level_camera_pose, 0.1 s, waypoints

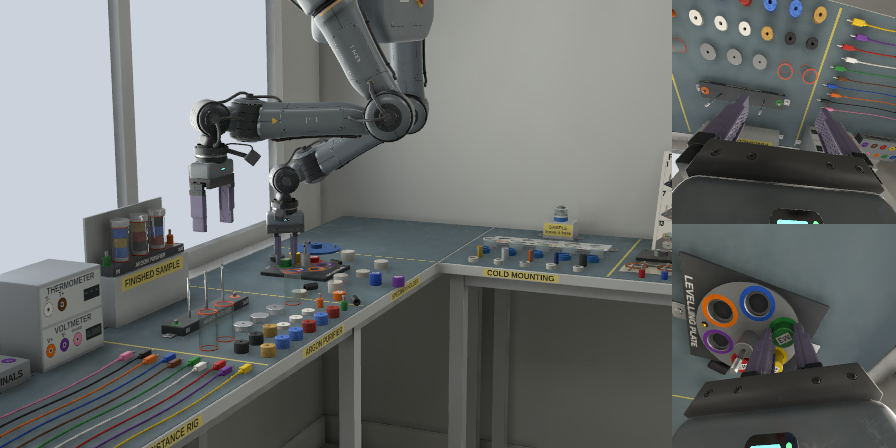R -134 626 2727, 1 100 0, -100 1 -9, 28. L -251 416 2158, 0 100 0, -42 0 -91, 94. Base. Camera 662, 0 19 98, 100 1 0
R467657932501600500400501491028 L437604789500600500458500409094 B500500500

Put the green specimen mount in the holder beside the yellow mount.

R467657932500600500400500490042 L437604790
